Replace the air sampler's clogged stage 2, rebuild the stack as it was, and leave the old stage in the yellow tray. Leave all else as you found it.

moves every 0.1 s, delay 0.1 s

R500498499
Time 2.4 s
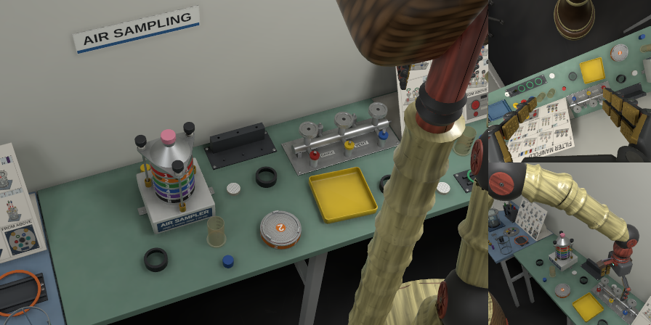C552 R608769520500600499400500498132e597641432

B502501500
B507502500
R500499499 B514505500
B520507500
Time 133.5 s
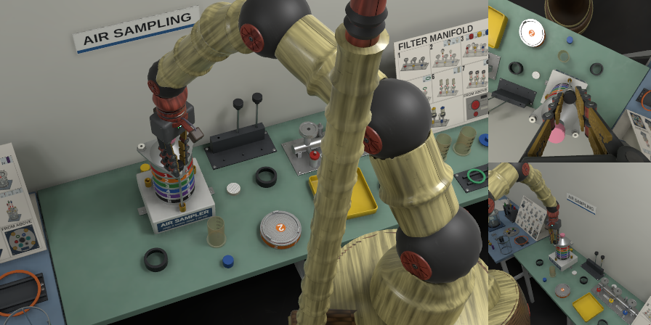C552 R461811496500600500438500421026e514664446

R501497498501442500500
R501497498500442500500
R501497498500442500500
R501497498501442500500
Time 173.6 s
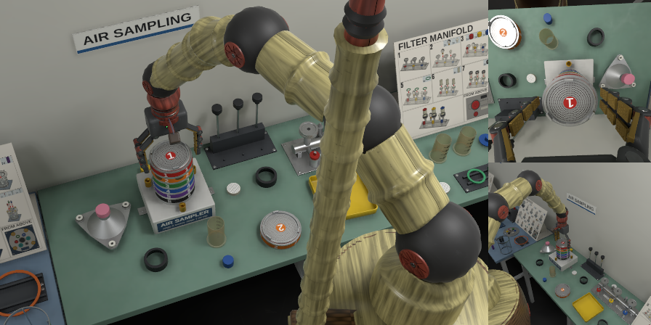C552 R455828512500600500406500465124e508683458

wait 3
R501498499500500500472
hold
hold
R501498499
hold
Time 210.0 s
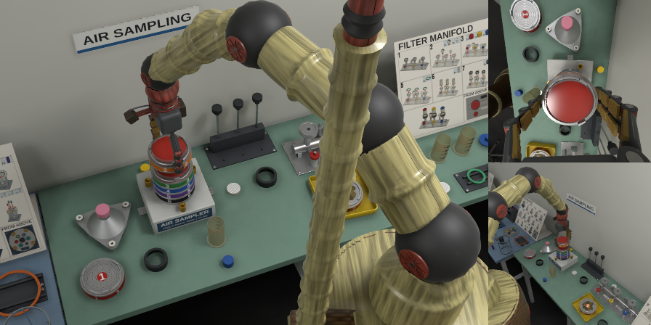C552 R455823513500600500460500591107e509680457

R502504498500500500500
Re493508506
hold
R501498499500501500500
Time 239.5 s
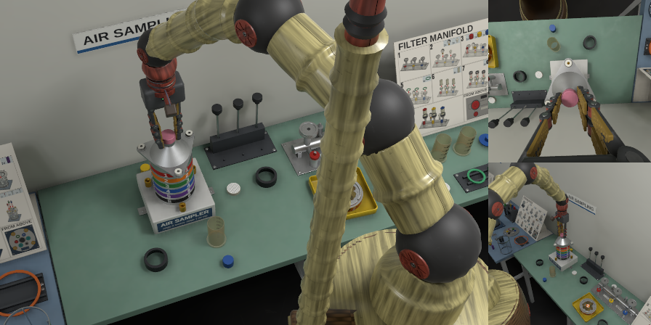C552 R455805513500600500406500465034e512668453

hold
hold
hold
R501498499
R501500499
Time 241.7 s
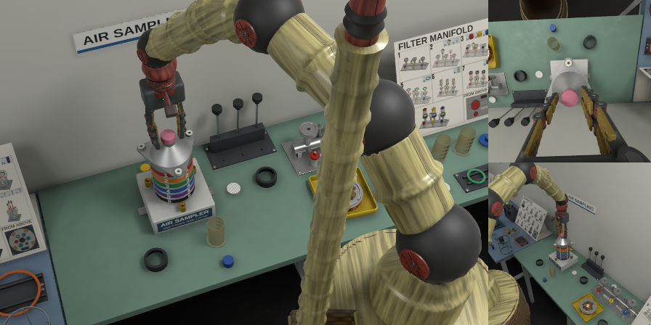C552 R455804513500600500406501465050e512668453

R506454504501500501500
R510459514502500501500
R517474523502500501500
R523494534503500501500
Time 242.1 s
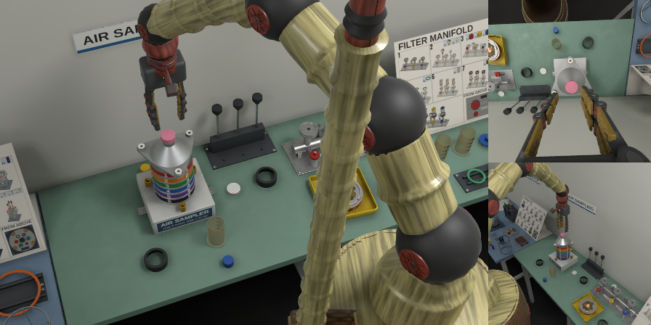C552 R457788516499600502406500465049e517658450

R527509541503500501500
R529518544503500501500
R529520543504500501500
R529520541504500501500
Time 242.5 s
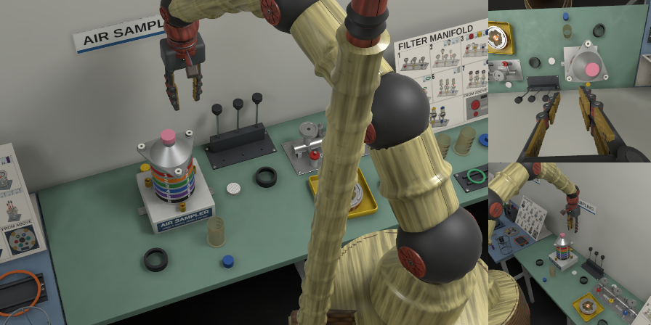C552 R467790532497600506406499465042e522662458

R528521540505500501500
R526526537505500501500
R523534533505500501500
R518542525504501501500
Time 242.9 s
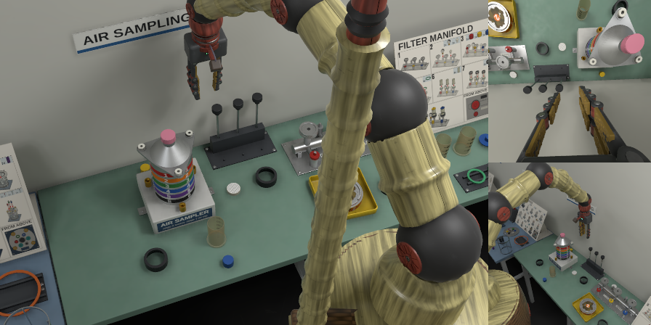C552 R478800550496599511406500465042e527671467

R512547517504501502500
R506545507504500501500
R502538501
R500526498
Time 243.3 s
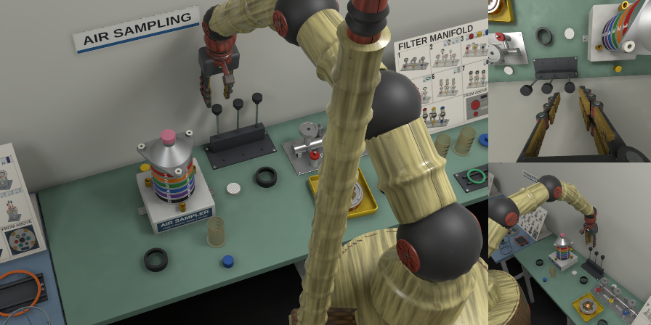C552 R483820558495599515406500466042e528685474

R501516498501500501500
R501507498
hold
hold
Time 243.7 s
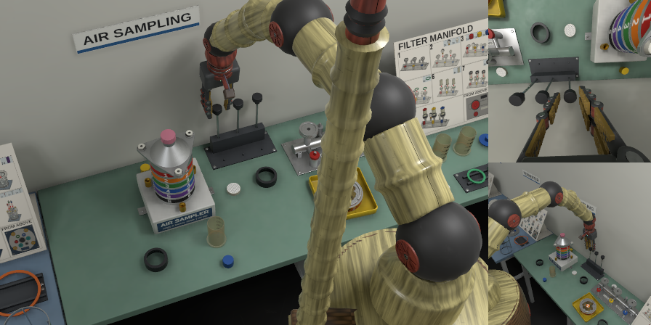C552 R483829558494599516406500465042e527691476

hold
R501498499500500500476
hold
hold
R501497499
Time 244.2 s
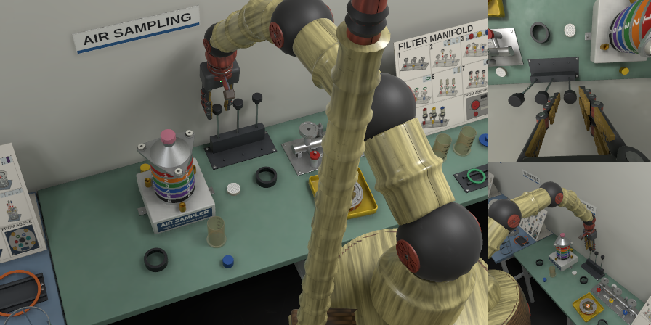C552 R483829558494599516406500465042e527691476

hold
hold
hold
hold
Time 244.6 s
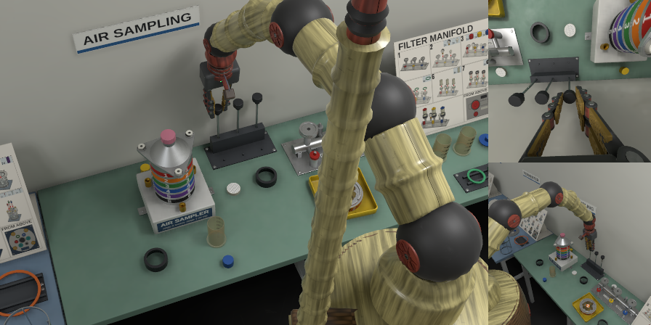C552 R483829558494599516406500465027e527691476

hold
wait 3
R501497499
R501495499
R501490499
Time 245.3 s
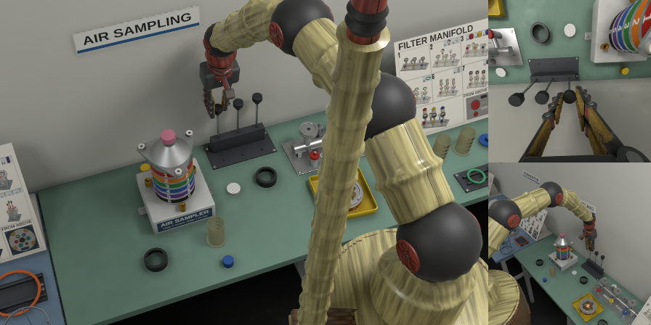C552 R483828558494599516406500465026e527691476

R501484499
R501475499
R502468498
R501464499
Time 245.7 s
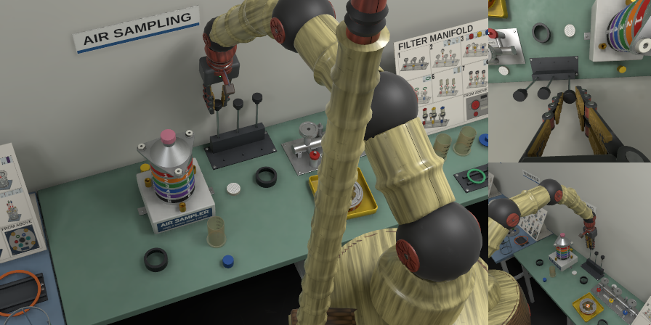C552 R483823558494598516406500465026e528687475

R501466499
R501473499
R501481499
R501490498
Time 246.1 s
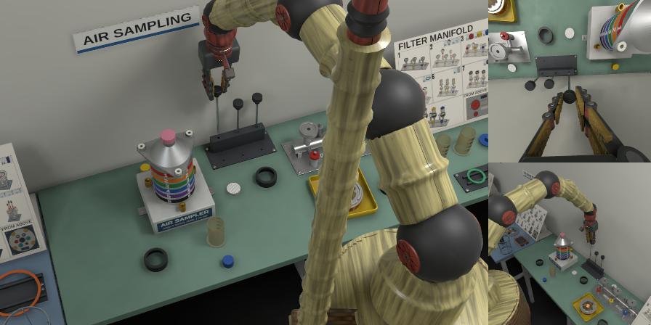C552 R483810558494598516406500465026e529678472

hold
hold
hold
R502488498
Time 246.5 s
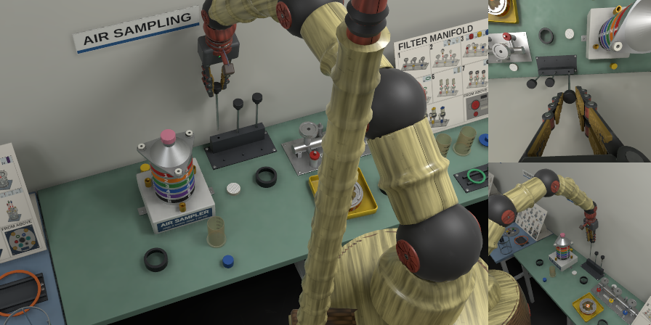C552 R483808558494599516406500465026e529677472

R501477497
R500463495
R499455490
R496450484
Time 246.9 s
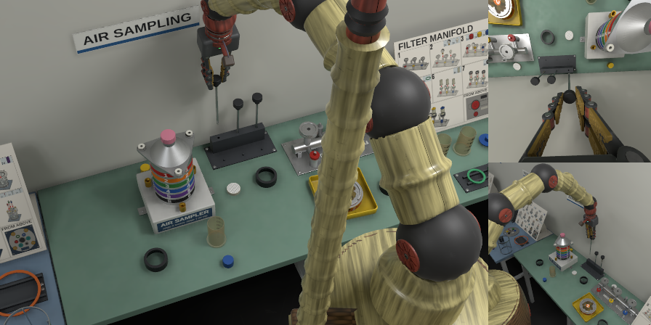C552 R483798557494598517406500465026e530671469

R493451477
R490456470
R489460465
R487467459
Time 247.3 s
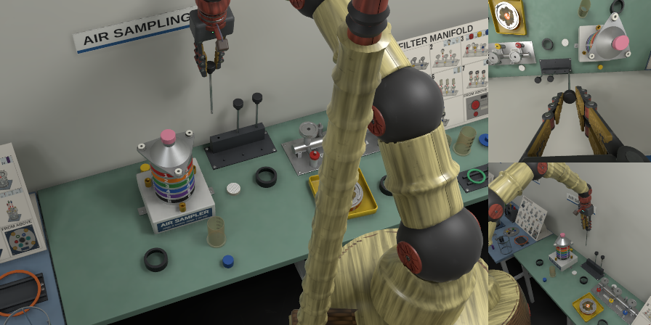C552 R479779547494598517406500466026e532657460

R486472456
R485477453
R485479452
R485481451
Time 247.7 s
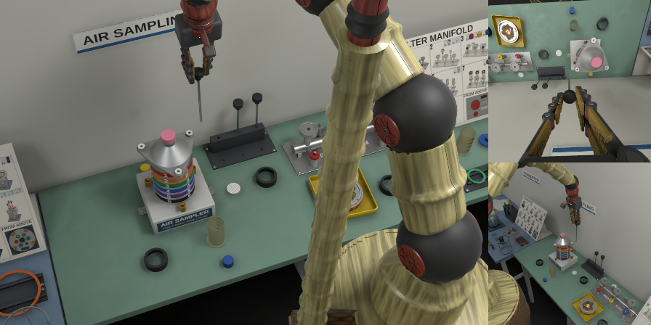C552 R473768529494598517406500465026e532645447

R485481451
R484481452
R484481453
R487484457
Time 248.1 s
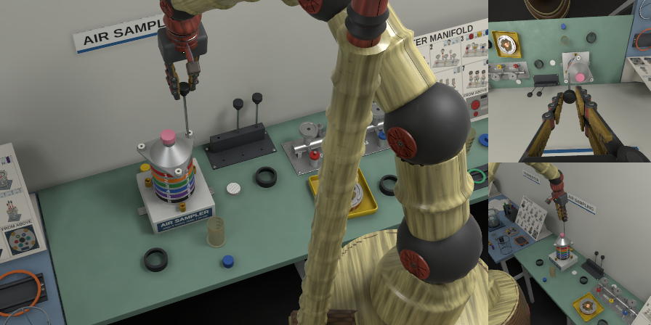C552 R466761509494598517406500465026e532636434

R489488464
R493499475
R496510485
R498515493
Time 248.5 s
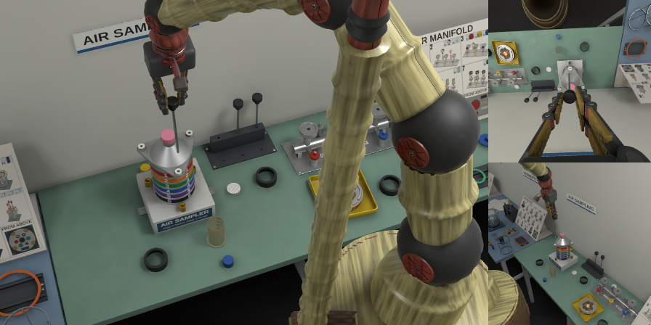C552 R462759496494598517406500465026e532632426

R500512497
R502506498
R502500498
hold
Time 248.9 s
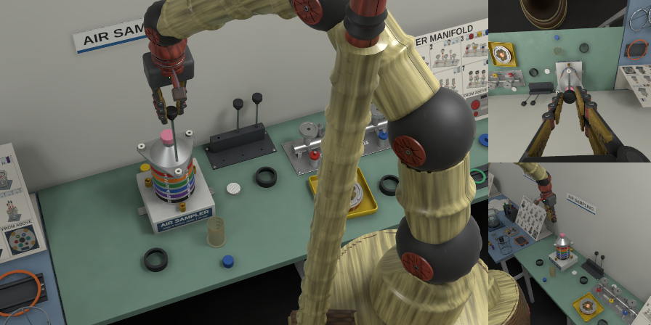C552 R461764496494598516406500465026e530634426

hold
hold
hold
hold
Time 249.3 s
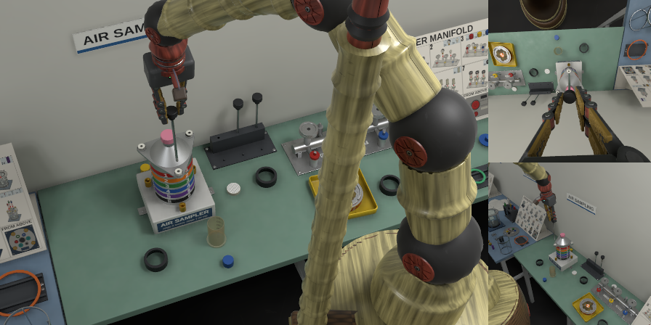C552 R461764495494598516406500465026e530634426

hold
hold
R502504498
R502512499
R503517499
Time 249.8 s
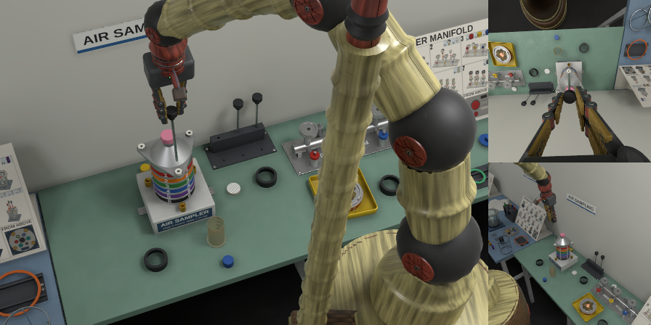C552 R461764495494598516406500465026e530634427

R502516500
R502512499
R501509498
R501507498
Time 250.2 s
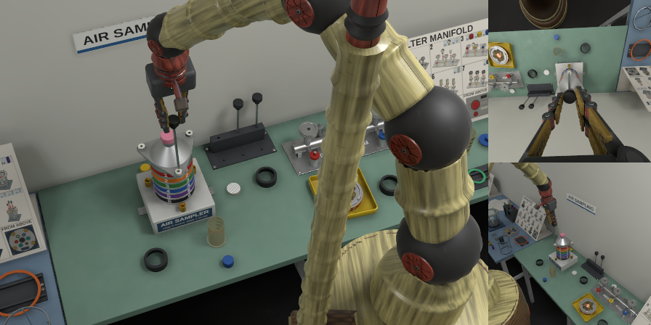C552 R462772496494599516406500465026e528637429

R502507498
R502506499
R501505499
hold
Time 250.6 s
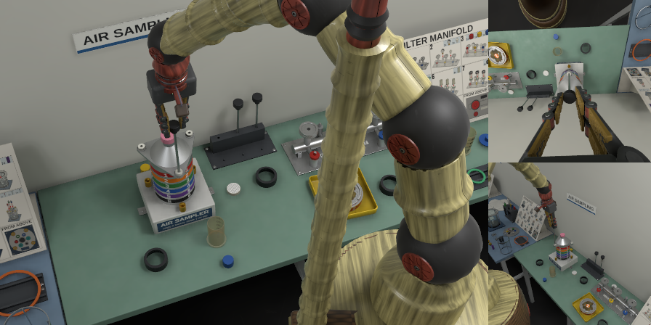C552 R462776495494599516406500465026e526639430

R501499499
hold
hold
R501506499
R501516499
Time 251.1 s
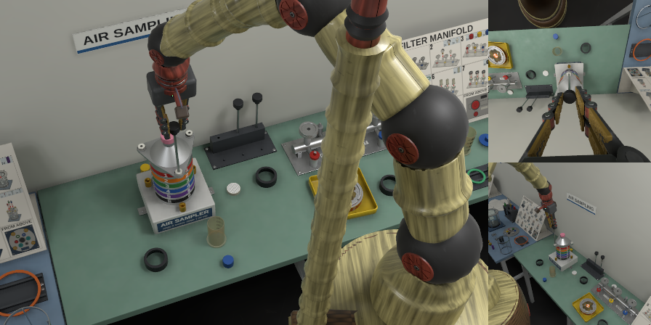C552 R461777496494598516406500465026e526639430

R501528499
R501534500
R501538499
R501537498
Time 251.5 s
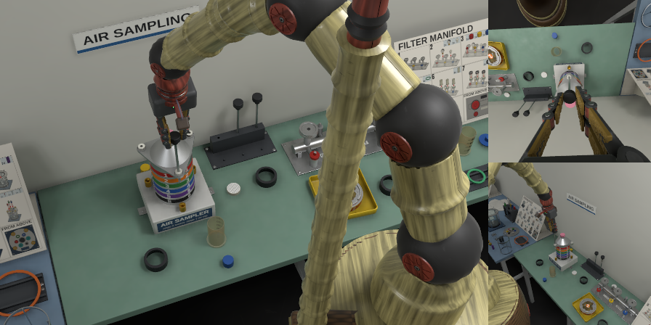C552 R461787496494599516406500465026e522645434

R501533498
R502528498
R502520499
R501512499
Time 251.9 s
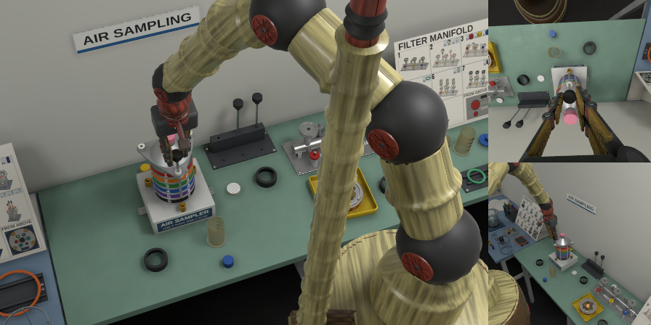C552 R461803496494599516406500465026e517654438

R501504499
hold
hold
R501500498
R501502498
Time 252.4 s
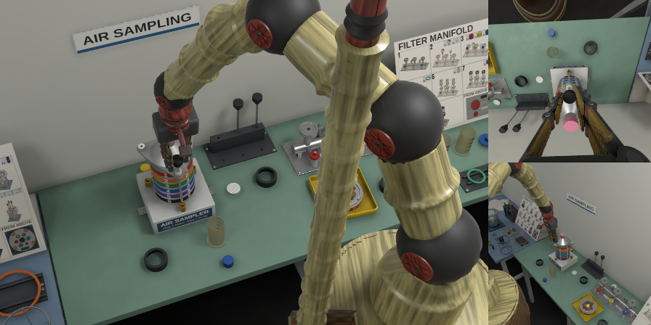C552 R461806496494598516406500465026e516656440

R501504498
R501504499
R501505499
R501504499
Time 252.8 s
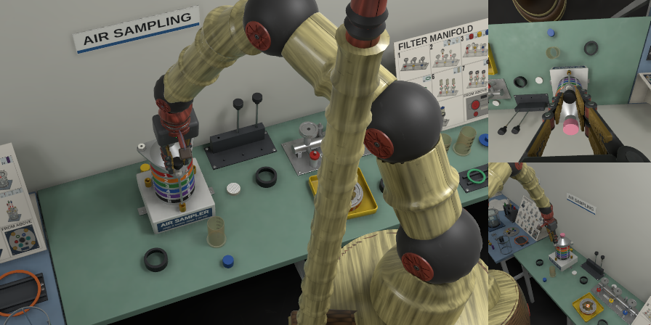C552 R461809495494599516406500465026e515657440

hold
hold
hold
R501498499500500500513
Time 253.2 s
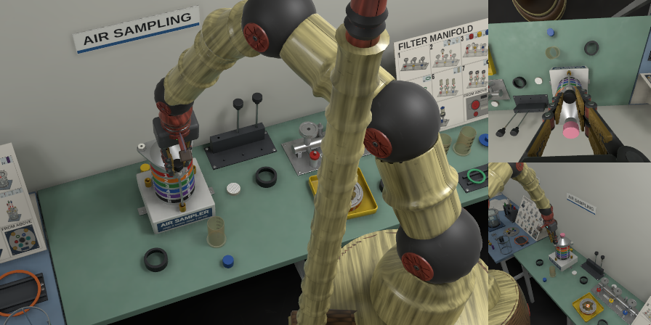C552 R461810496494598516406500465026e515658441

hold
hold
hold
hold
hold
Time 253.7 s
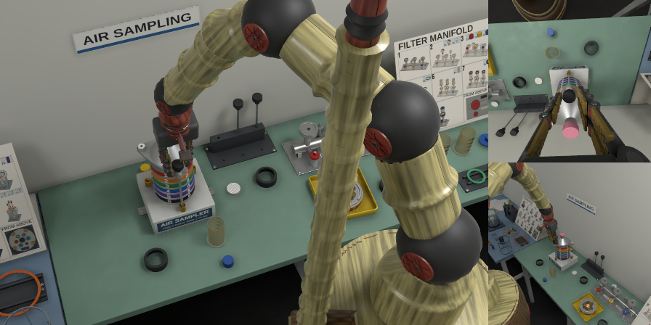C552 R461810496494599516406500465039e515659441

hold
hold
R502489499
R502478499
R502465501500500501503
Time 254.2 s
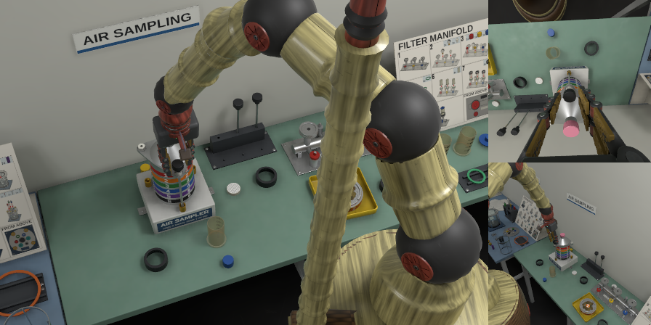C552 R461808496494599516406500465040e515658440

R504460503
R509465513
R514477524
R520493535
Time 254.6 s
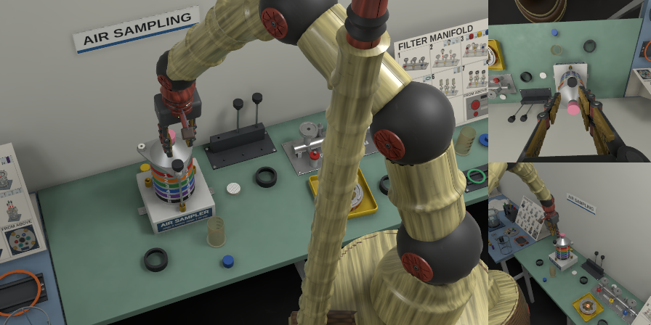C552 R464793501493598516406499465041e522649439

R523504543
R525510545
R525510544
R525510543
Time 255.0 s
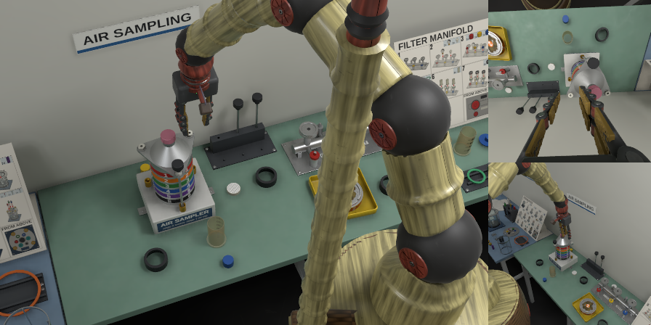C552 R474797520493599515406499465043e526654449

R526509543
R526509543
R525510544
R525511544
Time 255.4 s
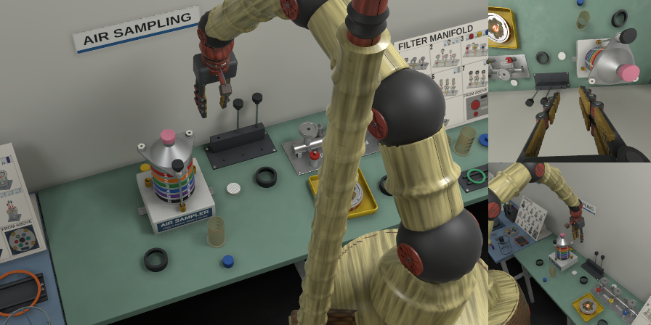C552 R484802539493599515406499465043e531662461

R525511544
R524513543
R523518539
R518527531502500500500
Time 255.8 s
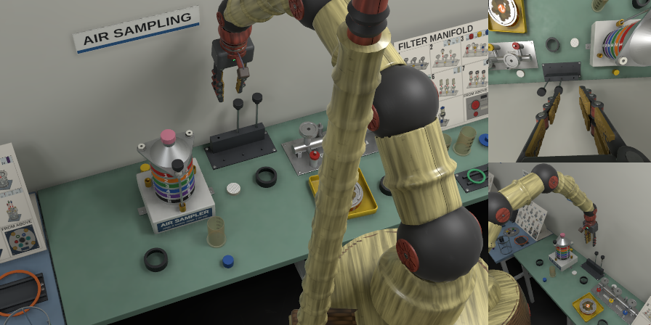C552 R493808557493599515406499465043e535674472

R513537520
R507538509
R502533502
R500523498
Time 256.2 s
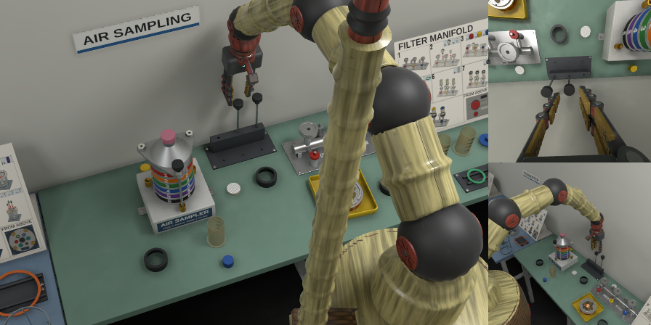C552 R497822563494599516406499465043e536684477

R500515497
R501505498
Re495506508
R501498499
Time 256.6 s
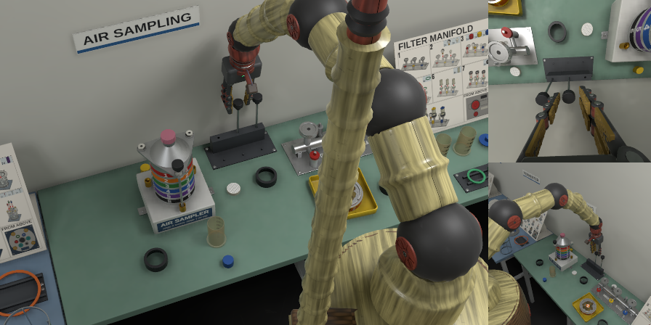C552 R497828563494598516406500465043e535690479

hold
hold
R501498499500500500476
hold
hold
